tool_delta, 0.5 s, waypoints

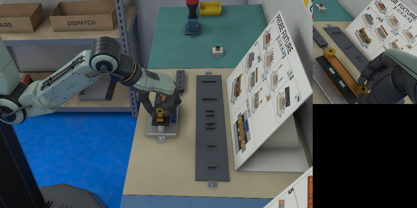R -43 676 824, 0 100 4, 97 -1 25, 17, tips 18 39 148, 31 75 150, 8 74 149, -14 52 68. Camera 771, -5 62 78, 100 8 0

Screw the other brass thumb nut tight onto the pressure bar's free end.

R500500501499500518485t503514496i498493498m500495498r500500500
